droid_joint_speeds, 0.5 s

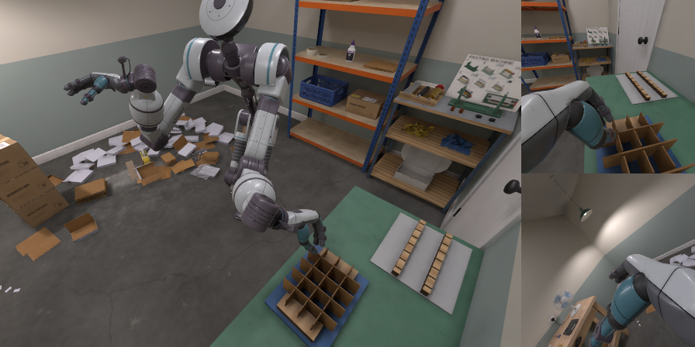R joints 62 27 -11 142 137 115 -77, 611 -406 443, 92 -33 -22, -33 -94 7, 119, tips 21 -14 152, 30 130 154, 6 130 155. L joints 73 -2 27 82 -77 -115 114, 711 563 121, 15 48 -86, 95 -31 -1, 16, tips 21 -40 153, 29 -76 155, 5 -76 154. Torso joints 434. Base. Camera 1141 562 793, -68 -29 -67, -37 93 -3

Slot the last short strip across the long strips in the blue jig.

[0.00, 0.00, 0.00, 0.00, 0.00, 0.00, 0.00, 0.00, 0.000, 0.000, 0.000, 0.000, 0.000, 0.000, 0.000, 0.000, 0.000, -0.01, 0.05, -0.04, 0.19, 0.02, 0.06, -0.26, 0.69, 0.000, 0.024, 0.000, 0.000, -0.025, 0.000, 0.000, -0.023, 0.000, 0.000, 0.000, 0.000, 0.000]
